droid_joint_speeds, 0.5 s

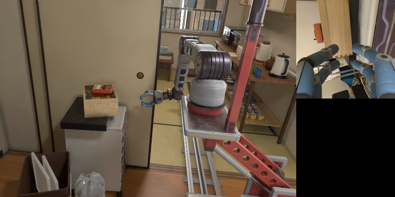R joints 81 85 81 90 73 14, 549 -521 762, 95 9 -29, -29 -3 -96, 24, tips 18 -20 147, 18 20 147, -18 20 147, -18 -20 147. Torso joints 516. Base. Camera 428 1014 1469, 5 -91 -41, -99 -8 7

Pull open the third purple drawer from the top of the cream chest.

[0.05, -0.02, 0.03, -0.05, 0.01, -0.01, 0.81, 0.000, 0.000, 0.000, 0.000, 0.000, 0.000, 0.000, 0.000, 0.000, 0.000, 0.000, 0.000, -0.048, 0.000, 0.000, 0.000]
